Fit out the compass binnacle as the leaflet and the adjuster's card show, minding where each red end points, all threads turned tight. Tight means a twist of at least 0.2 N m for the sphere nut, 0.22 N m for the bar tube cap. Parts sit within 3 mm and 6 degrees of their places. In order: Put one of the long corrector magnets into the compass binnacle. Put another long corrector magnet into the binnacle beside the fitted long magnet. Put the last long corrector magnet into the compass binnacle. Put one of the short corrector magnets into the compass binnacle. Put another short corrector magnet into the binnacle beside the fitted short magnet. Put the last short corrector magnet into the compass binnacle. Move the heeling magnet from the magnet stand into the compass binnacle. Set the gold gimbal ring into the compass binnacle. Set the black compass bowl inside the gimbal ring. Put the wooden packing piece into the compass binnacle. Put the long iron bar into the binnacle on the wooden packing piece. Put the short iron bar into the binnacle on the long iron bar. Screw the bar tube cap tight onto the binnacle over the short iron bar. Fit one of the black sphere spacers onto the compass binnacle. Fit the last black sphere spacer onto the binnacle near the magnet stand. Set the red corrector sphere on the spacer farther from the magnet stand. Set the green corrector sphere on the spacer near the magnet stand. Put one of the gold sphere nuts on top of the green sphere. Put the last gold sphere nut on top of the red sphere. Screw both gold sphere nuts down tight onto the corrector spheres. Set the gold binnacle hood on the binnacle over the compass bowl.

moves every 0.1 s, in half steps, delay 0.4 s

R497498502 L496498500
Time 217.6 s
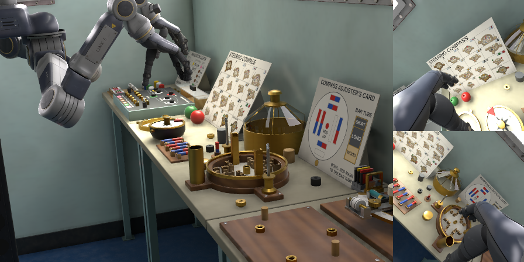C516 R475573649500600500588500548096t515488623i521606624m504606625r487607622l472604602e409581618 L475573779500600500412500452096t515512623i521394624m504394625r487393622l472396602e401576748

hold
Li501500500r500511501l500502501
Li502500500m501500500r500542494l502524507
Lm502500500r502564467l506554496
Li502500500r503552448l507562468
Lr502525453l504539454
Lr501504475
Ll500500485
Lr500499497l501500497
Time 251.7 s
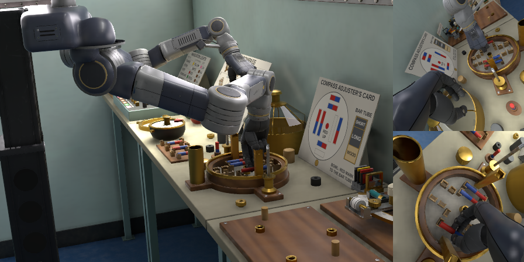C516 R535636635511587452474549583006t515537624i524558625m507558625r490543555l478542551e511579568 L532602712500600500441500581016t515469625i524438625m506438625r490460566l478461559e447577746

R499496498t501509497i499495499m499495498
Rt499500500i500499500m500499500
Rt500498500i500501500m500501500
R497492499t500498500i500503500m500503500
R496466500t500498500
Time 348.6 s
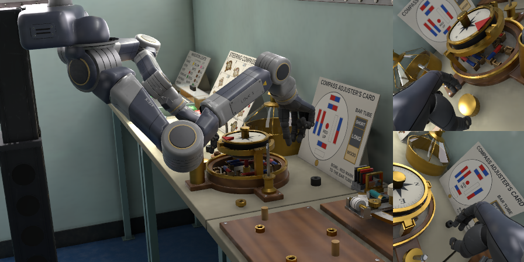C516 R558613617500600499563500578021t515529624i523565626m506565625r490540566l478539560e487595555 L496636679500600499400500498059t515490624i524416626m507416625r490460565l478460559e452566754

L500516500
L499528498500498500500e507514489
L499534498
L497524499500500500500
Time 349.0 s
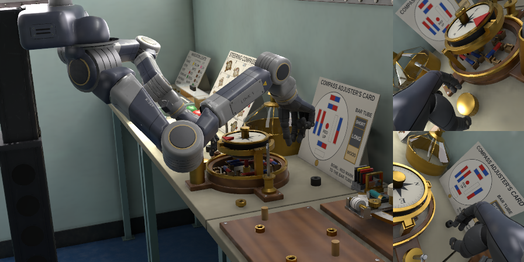C516 R558613617500600499563500578021t515529624i523565626m506565625r490540566l478539560e487595555 L496637679500600499400500498059t515490624i524416626m507416625r490460566l479460559e452567754

hold
hold
L498498501
Lt500495500i500503499m500504500
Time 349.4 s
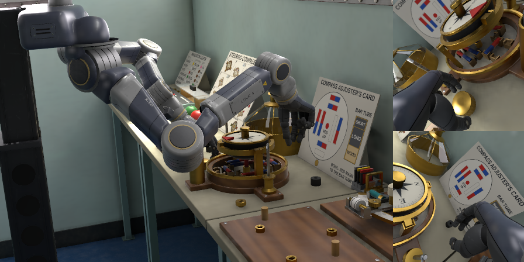C516 R558613617500600499563500578021t515529624i523565626m506565625r490540566l478539560e487595555 L496643678500600500400500497059t515490624i524416626m507416625r490460566l479460559e453570752

Lt500494500i500504499m500505500
L498500501i500505500
Lt500496500i500505500m500505500
Lt500496500i500505500m500505500
L497500499t500501500i500505500m499500500
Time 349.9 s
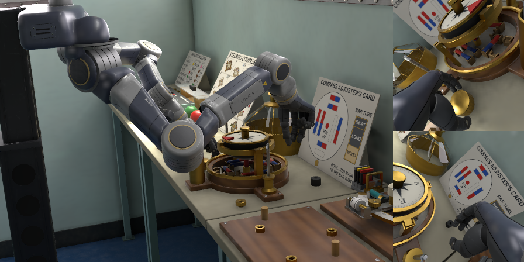C516 R558613617500600499563500578021t515529624i523565626m506565625r490540566l478539560e487595555 L496644679500600500400500497058t515490624i524416626m507417625r490460566l479460559e453571752

Lt500497500i500501500m500501500
Lt500488499i500504500m500505499r500500498l500500499
Lt501480497i499507499m500509498r500500497l500500497
Lt501479496i499509499m499509498
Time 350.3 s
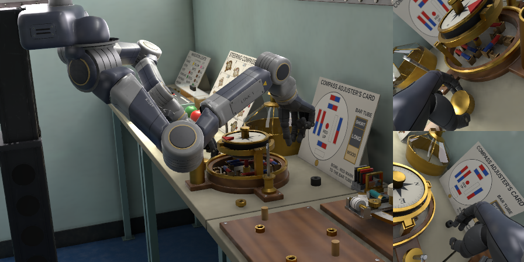C516 R558613617500600499563500578021t515529624i523565626m506565625r490540566l478539560e487595555 L496644679500600500400500497048t515485624i524422625m507422625r490460566l479460559e453571752

L498494501t501479496i499511499m499511498r500500497
L498470497500502500500i499511498m500512497r500500497l501499498
L498442492500506500500l501499498
L496420474500514500500t502480496r500500497l500499498e517448497
L495410456500524500500e526434489
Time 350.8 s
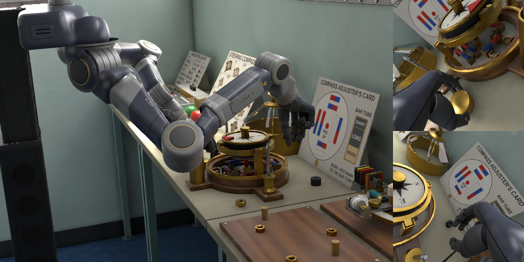C516 R558613617500600499563500578021t515529624i523565626m506565625r490540566l478539560e487595555 L496644679500600500400500497045t515483624i524423625m506422625r490460563l479460557e453571752

L495414440500532500500r500499497l500500498e529442483
L494422431500538500500e532448476
Re501496502 L494430427500540500500l500499498e532452472
L493438425500542500500r499499498l500499498e530462468
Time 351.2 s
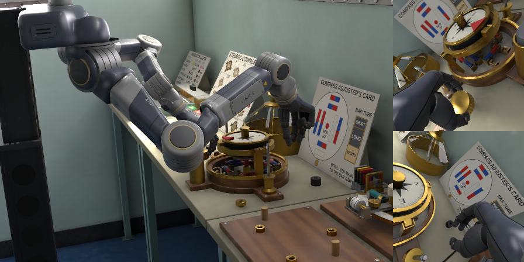C516 R558613617500600499563500578021t515529624i523565626m506565625r490540566l478539560e487595555 L496633676500600500400500503044t515483624i524424625m506423625r491460560l479459554e454564753

L494446422499544498500e529470467
L494454422499544498500e530476464
L493474425500542500500r500498499e530486461
L493498432498538501500e528502460
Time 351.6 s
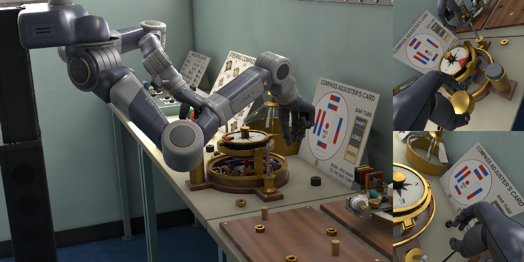C516 R558613617500600499562500578021t515529624i523565626m506565625r490540566l478539560e487594555 L495616661500600500405500530044t516483624i524424625m506423625r491459558l479459552e461552747

L495522456497524499500
L497536483499510498500
L496526498500504500500
L497506502
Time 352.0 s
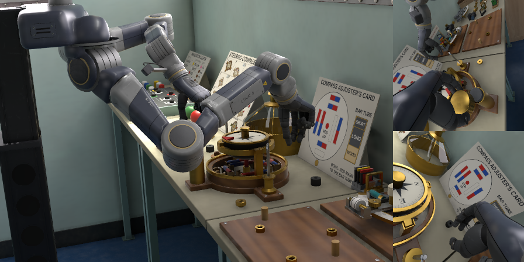C516 R558613617500600499563500578021t515529624i523565626m506565625r490540566l478539560e487595555 L494607644500600501420500560044t516483624i524424625m506423625r490458556l478458551e468546738

hold
hold
L496502500502500499500
L496508500503500498500
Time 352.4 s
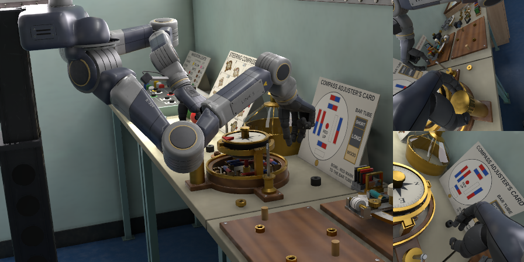C516 R558613617500600500563500578021t515529624i523565626m506565625r490540566l478539560e488595555 L494612638500600500427500569044t516483624i524424625m506423625r490457556l478458551e471550735

L496512500
L498514501
L498510501
hold
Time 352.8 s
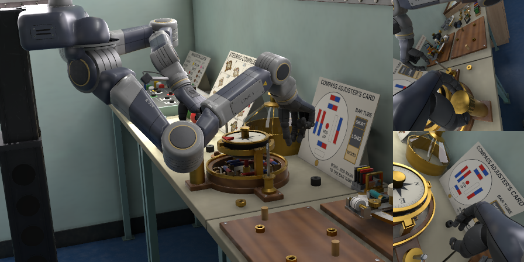C516 R558613617500600499563500578021t515529624i523565626m506565625r490540566l478539560e487595555 L494613638500600501428500569044t516483624i524424625m506423625r490457556l478458551e471550734

hold
Lt501484497i499507499m500508498
L499496503496500500500t500495500i500502500m500503500
Lt500501500i500499500m500499500
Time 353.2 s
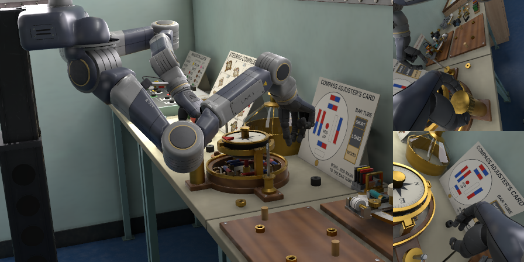C516 R558613617500600499563500578021t515529624i523565626m506565625r490540566l478539560e488595555 L493616638500600502428499569044t516483624i524424625m506423625r490457556l478458551e472552734

Lt500502500i500498500m500498500
Lt500503500i500497500m500497500
Lt500504500i500496500m500496500
L499498498t499509500i500491500m500492500r500502504l500501504
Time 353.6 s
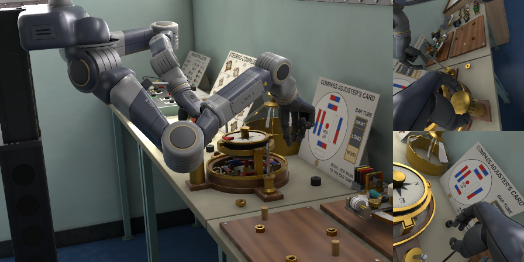C516 R558613617500600499563500578021t515529624i523565626m506565625r490540566l478539560e488595555 L494616638500600500428500569046t516484625i524424625m507423625r490457556l478458551e471553735

L502498496t499507500l500501503
L506498494r500502507l501502506
L505496492l500501503
L505496492r500500502l500500503
L507496496t500499500r500500502l500500502
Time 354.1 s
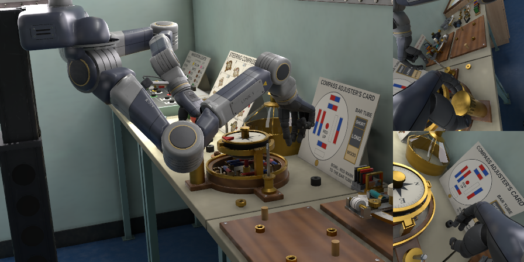C516 R558613617500600499563500578021t515529624i523565626m506565625r490540566l478539560e488595555 L494615638500600500428500569057t516489625i524418625m507417625r490457556l478459552e471553735

L514498504r500500502e499490503
Re500500504 L523498512t500496500e495492508
L529500510t499494500r500500502l500500501
L532500502t499492500
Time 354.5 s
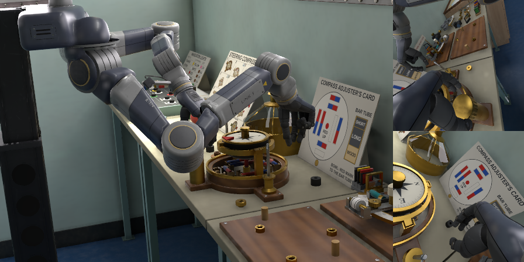C516 R558613617500600499563500578021t515529624i523565626m506565625r490540566l478539560e488595555 L496615636500600500428500569068t515496625i524413625m507413625r490459563l478460557e472553733

L533498492t499491500r500501501
L527500482t501490500
L517500474t502491500l501501501
L509498469t504492500
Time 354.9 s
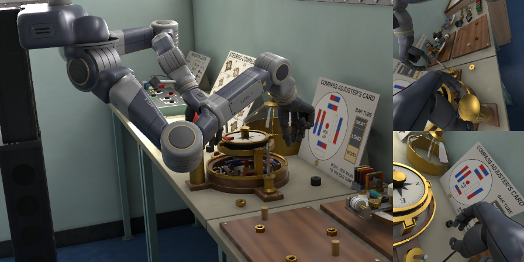C516 R558613617500600499563500578021t515529624i523565626m506565625r490540566l478539560e487595555 L500615638500600500428500569071t515499624i524413625m507413625r490459565l478460558e472552734

L501498467t506494501
L492500467t507497501e515500470
L482500469t507500501e511496472
L475502473t507504501
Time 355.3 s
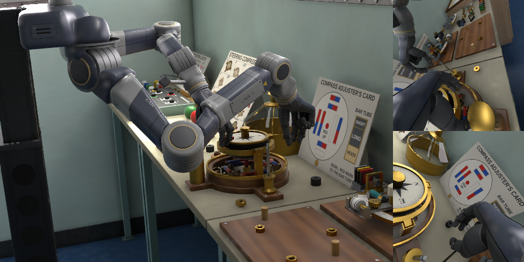C516 R558613617500600499563500578021t515529624i523565626m506565625r490540566l478539560e487595555 L506615635500600500428500569065t511493624i524413625m507413625r490460566l478461559e474553730

L468500482t506507500
L466498490500498500500t505509500
L462502499t503510500
L461502509t501512500
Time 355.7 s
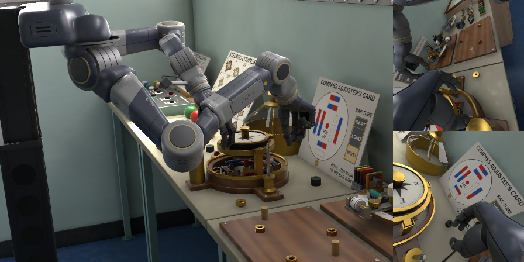C516 R558613617500600499563500578021t515529624i523565626m506565625r490540566l478539560e487595555 L507615628501600500428500569057t513485624i524413625m507413625r490460566l479461560e477552724

L466502518t498512500
L473502525t496510499
L481502530t495507499e489492528
L489500532t494504499
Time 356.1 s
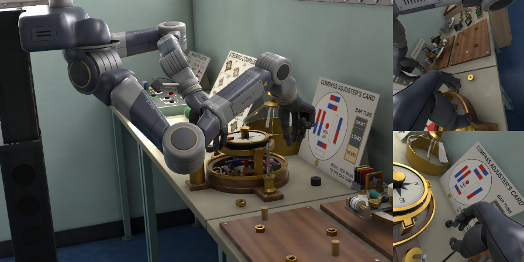C516 R558613617500600500563500578021t515529624i523565626m506565625r490540566l478539560e488595555 L501615625500600500427500569058t519486624i524413625m507413625r490460566l479461560e478553722

L500500532t494501500
L507502531t495498500
L514498527t496496500
L519498521t498495500
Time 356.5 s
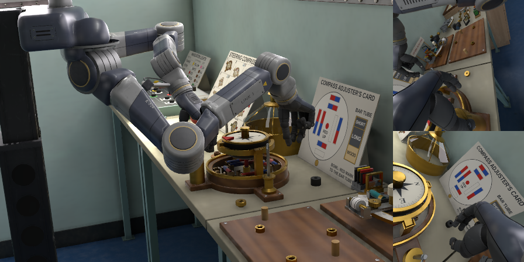C516 R558613617500600499562500578021t515529624i523565626m506565625r490540566l478539560e488595555 L495615629500600500427500568070t519498624i524413625m507413625r490460566l479461560e476552726

L526498513t499495501
L529500506t500495501
L528500497t500493501
L525500487
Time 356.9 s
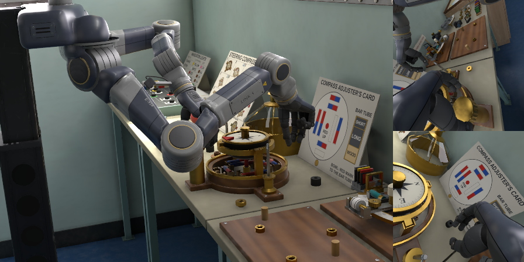C516 R558613617500600499563500578021t515529624i523565626m506565625r490540566l478539560e487595555 L496615636500600500427500569071t514499624i524413625m507413625r490460566l479461560e473552732

L522498478t502492500e513496478
L516498472t504492500
L507500468t506493500
L497500467t506495501
